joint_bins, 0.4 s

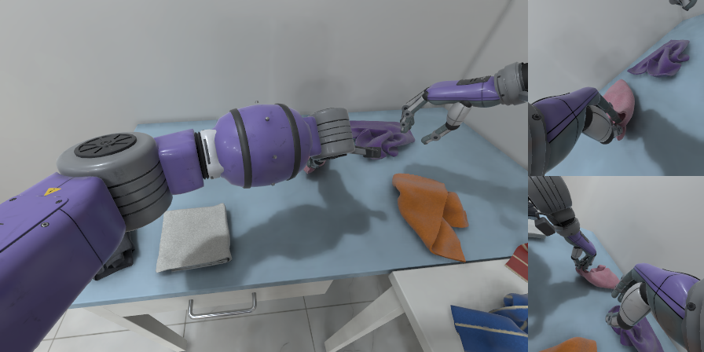R joints 98 77 -61 88 111 -58 -36, 547 -375 992, 13 11 -99, 76 63 17, 30, tips 15 24 124, 21 69 125, 4 69 125, -13 70 122. L joints 106 -4 -89 74 34 -74 76, 582 -175 885, 13 -2 -99, -98 17 -13, 0, tips 16 -45 122, 21 -60 127, 4 -47 121, -13 -50 122. Torso joints 390. Base. Head -6 46. Camera 179 -8 1271, 69 -7 -72, -10 -100 0

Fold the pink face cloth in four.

128 128 128 128 128 128 128 79 128 128 128 128 128 128 128 128 128 128 128 128 131 136 127 140 130 128 128 0 128 128 128 128 128 128 128 129 128 128 128 128 128 128 128 128 128 128
